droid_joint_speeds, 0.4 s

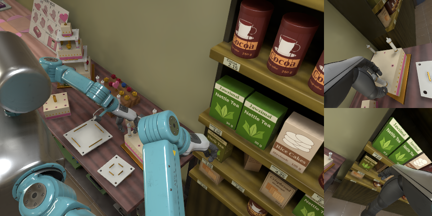R joints 126 76 -75 128 84 -97 59, 449 -330 397, 0 0 -100, 98 -18 0, 96, tips 15 -12 123, 21 106 124, 4 106 125. L joints 75 42 -78 121 40 -67 48, 496 86 122, 2 0 -100, -84 55 -2, 34, tips 15 -22 124, 24 -72 125, 6 -71 125. Torso joints 187. Base. Camera 112 -629 1007, 45 58 -68, 81 -59 3

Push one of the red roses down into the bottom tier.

[0.00, 0.00, 0.00, 0.00, 0.00, -0.01, 0.00, 0.00, 0.000, 0.000, 0.000, 0.000, 0.000, 0.000, 0.000, 0.000, 0.000, 0.35, 0.10, 0.20, 0.10, 0.44, -0.29, 0.05, 0.65, 0.000, 0.000, 0.000, 0.000, 0.000, 0.000, 0.000, 0.000, 0.000, -0.001, 0.000, 0.000, 0.000]
